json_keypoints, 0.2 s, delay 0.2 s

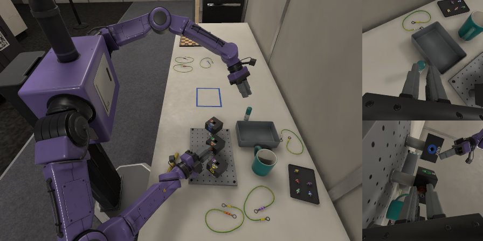R 491 -154 82, 82 57 -1, -26 39 88, 17. L 726 82 168, 38 -52 -76, -81 -58 -1, 17. Base. Camera 346 -591 756, 6 68 -73, 99 -12 -3
{"right": {"points": [392.3, -222.0, 82.8, 495.8, -160.9, 65.8, 486.0, -146.5, 98.5]}, "left": {"points": [680.3, 145.1, 259.9, 710.7, 71.5, 168.2, 740.8, 93.0, 168.4]}, "base": [0.0, 0.0, 0.000]}

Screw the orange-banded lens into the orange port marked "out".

{"right": {"points": [391.4, -222.2, 82.6, 493.5, -159.0, 70.6, 486.6, -148.8, 93.5]}, "left": {"points": [680.5, 145.1, 259.7, 710.9, 71.5, 168.0, 741.1, 93.0, 168.2]}, "base": [-0.1, 0.0, 0.000]}
